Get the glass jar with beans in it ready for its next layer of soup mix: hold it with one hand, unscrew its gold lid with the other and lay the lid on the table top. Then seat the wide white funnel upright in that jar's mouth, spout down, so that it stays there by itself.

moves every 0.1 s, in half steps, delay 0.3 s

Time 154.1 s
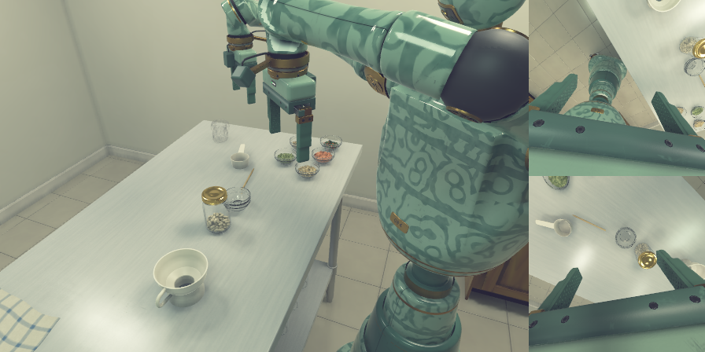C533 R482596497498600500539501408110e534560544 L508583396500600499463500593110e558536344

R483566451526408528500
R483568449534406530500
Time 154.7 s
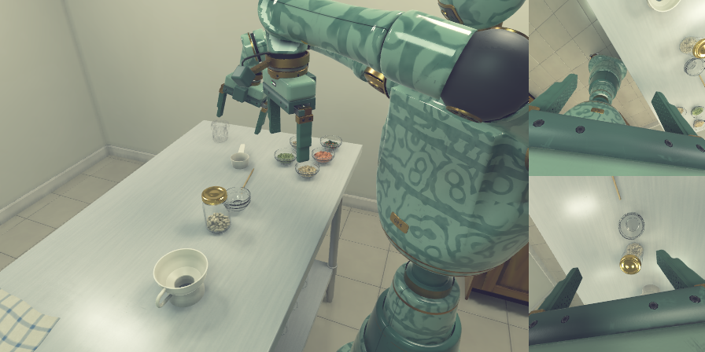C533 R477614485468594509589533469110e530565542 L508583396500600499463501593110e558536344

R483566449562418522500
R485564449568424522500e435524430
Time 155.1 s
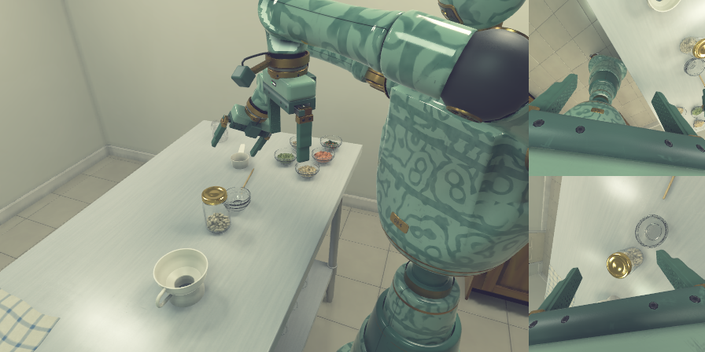C533 R473628475445582515579546540110e521566535 L508583396500600499463501593110e558536344

R487550461559450514500e462550434 L500498500
R492536470547464511500e475544452
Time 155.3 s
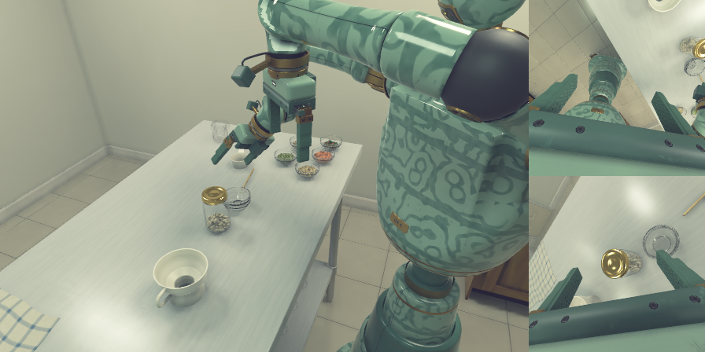C533 R471634469435574517561538570110e514569527 L508583396500600499463501593110e558536344

R495522480529478508500e486528469
R499512492516490505500e491512483
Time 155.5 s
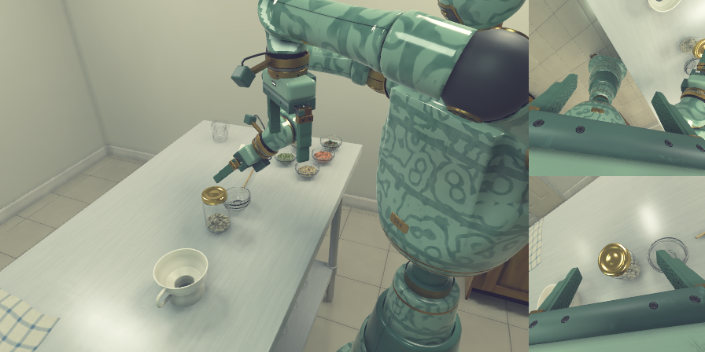C533 R469641464426565518541522589110e509574519 L508583395500600499463501593110e558536344

R500502498506496502500e497504492
R500500500
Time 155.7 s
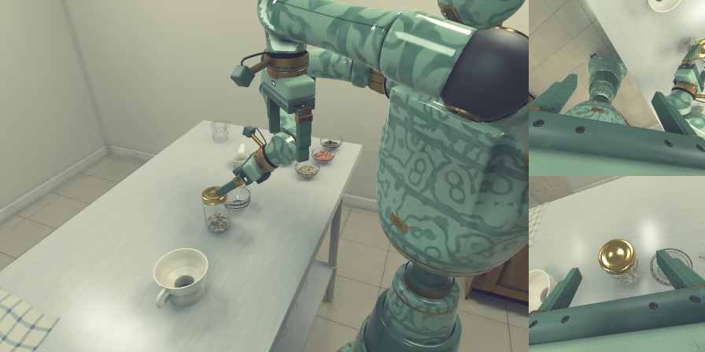C533 R468645461421559519528506596110e506578514 L508582395500600499463500593110e558535344

hold
hold
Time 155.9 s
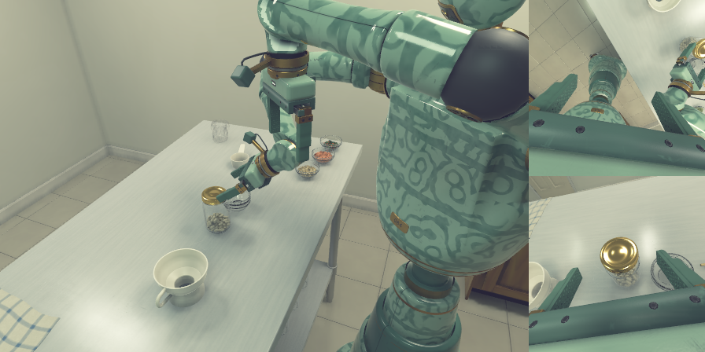C533 R468646460419556519523500597110e505580511 L508583395500600499463501593110e558536344

hold
R496512502503504508492
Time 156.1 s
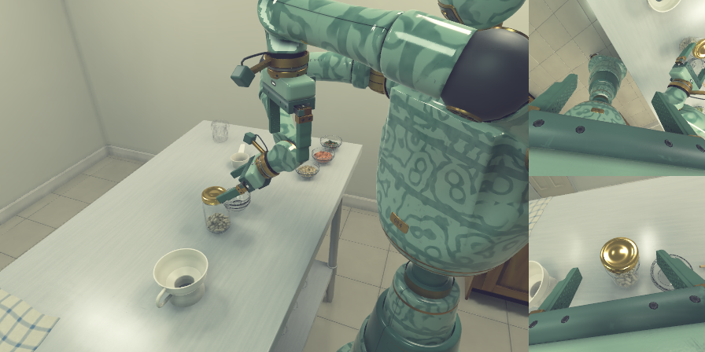C533 R468646460419556519523500597110e505580511 L508582395500600499463500593110e558535344

R488528505505506518500
R478550507510510529500e496574464
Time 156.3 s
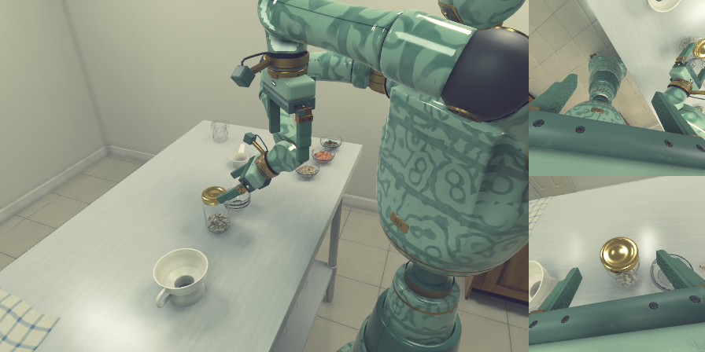C533 R468647460419556519523500597110e505580511 L508583395500600499463500593110e558536344

R471564512512514537500e501596456
R463572516513514541500
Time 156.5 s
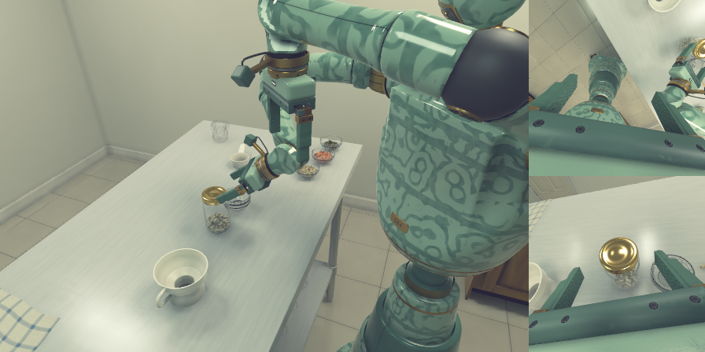C533 R467648460418553521525500597102e505581511 L508582395500600499463500593110e558535344

R455570519513512541500
R455550517508508530500
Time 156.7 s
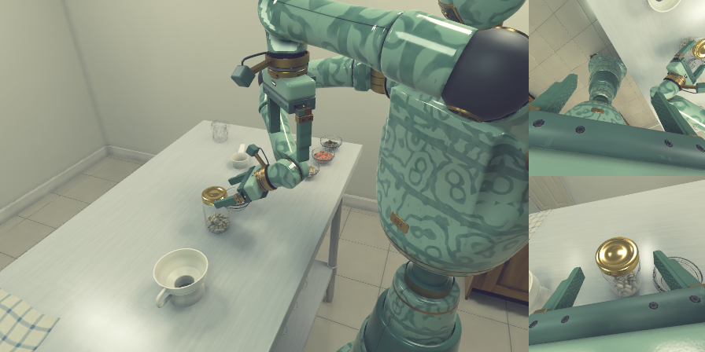C533 R464654461413542526529499596102e504587507 L508582395500600499463500593110e558535344

R461530515503504516500
R471512512
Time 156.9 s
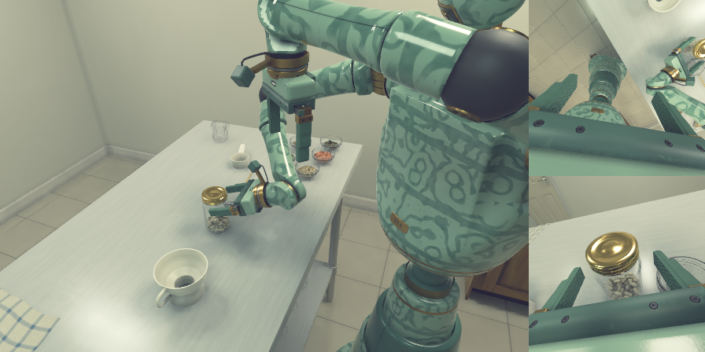C533 R460661463410528532534499594102e504598501 L508583395500600499463501593110e558536344

R481506509500500500460
R488502505500500500460
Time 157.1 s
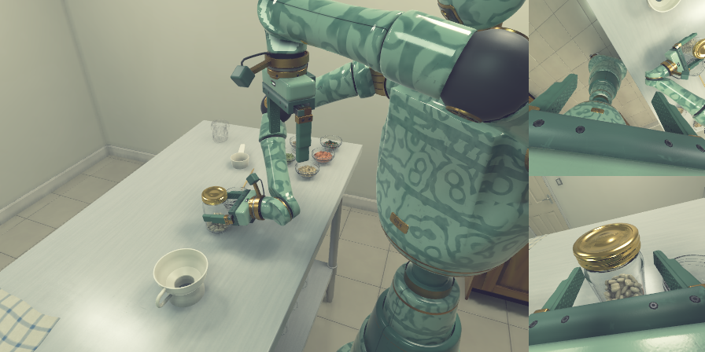C533 R455666465408518536536500593102e506604496 L508583395500600499463501593110e558536344

R496500502500500500460
R500500502500500500490
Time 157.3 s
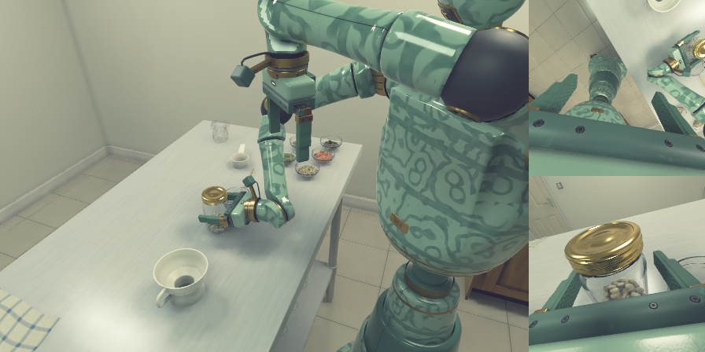C533 R453667466408517536536500593102e505605495 L508582395500600499463500593110e558536344

R500500502500500500490
R500500500500500500490
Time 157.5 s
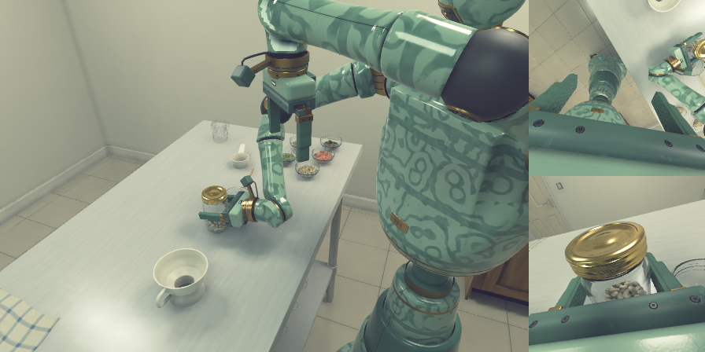C533 R451667466408517536536500593076e505605495 L508582395500600499463500593110e558536344

hold
hold
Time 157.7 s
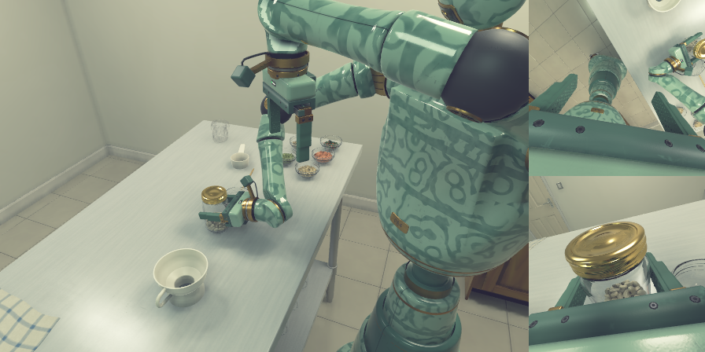C533 R451667466408517536536500593076e505605495 L508583395500600499463500593110e558536344

R502492500 L500506502500502500487
R502484500 L499514508500506500500
R502472496500498500500 L493534518500512500500
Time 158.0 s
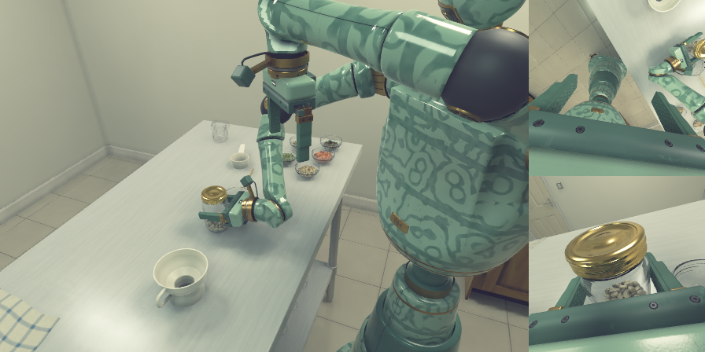C533 R451667466408517536536500593077e505605495 L508582395500600499463500593110e558536344

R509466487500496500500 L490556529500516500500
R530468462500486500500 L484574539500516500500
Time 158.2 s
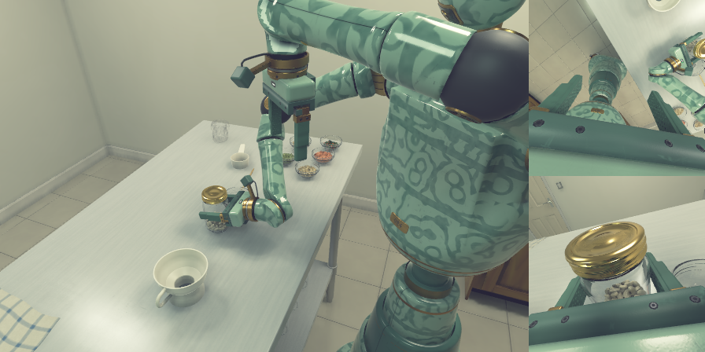C533 R452667466408517536536500593077e505605495 L508583396500600500463500593097e558536344

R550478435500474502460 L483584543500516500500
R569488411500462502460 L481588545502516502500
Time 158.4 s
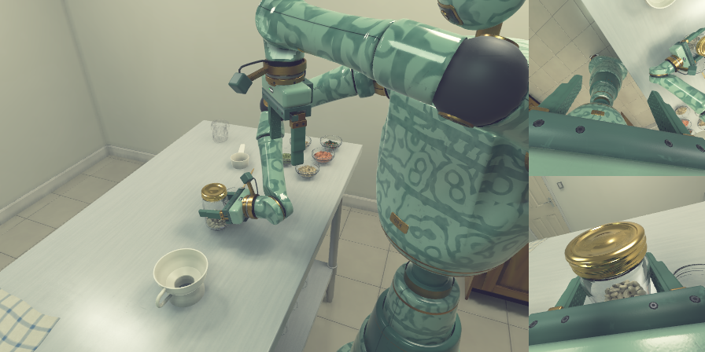C533 R452665466408518535536500593077e505603496 L507586397500600499467500594097e557537345

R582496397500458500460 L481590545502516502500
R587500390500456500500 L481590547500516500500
